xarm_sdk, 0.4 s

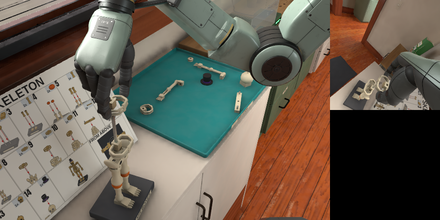R 500 321 306, 1 -2 -100, -12 99 -2, 32, tips 19 21 149, 20 90 150, 8 54 76, -14 52 68. Camera 165 718 694, 38 -68 -63, -87 -49 0
arm.set_servo_cartesian([500.5, 321.5, 305.8, -178.7, 0.6, -173.3])
arm.set_gripper_position(236)
arm.move_thumb(19.0, 21.0, 148.8)
arm.move_index(19.5, 90.1, 150.3)
arm.move_middle(8.2, 53.9, 76.1)
arm.move_ring(-13.6, 52.1, 67.7)

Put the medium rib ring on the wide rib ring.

arm.set_servo_cartesian([490.8, 330.8, 298.6, -178.8, 0.5, -173.3])
arm.set_gripper_position(125)
arm.move_thumb(18.2, 31.0, 147.8)
arm.move_index(20.5, 80.4, 149.1)
arm.move_middle(8.2, 54.0, 76.0)
arm.move_ring(-13.5, 52.2, 67.8)
